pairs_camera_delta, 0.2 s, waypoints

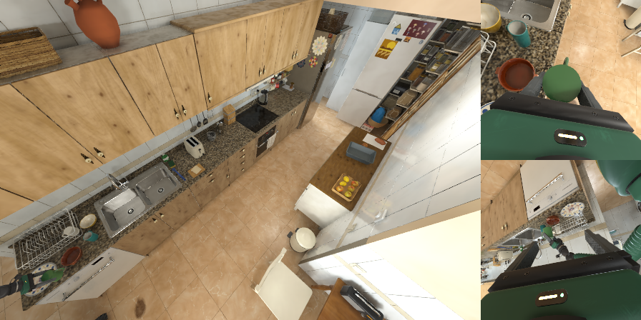R -1362 1132 787, -33 -28 90, -93 27 -26, 110. L -1408 862 1199, 39 16 91, 73 54 -41, 70. Base. Camera 1690, 0 -61 -80

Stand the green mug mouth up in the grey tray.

R: position x=+0 y=+0 z=+0 | L: position x=+0 y=+0 z=+0 grip=-10 | base forward=+25 left=-1 turn_left=+0.0
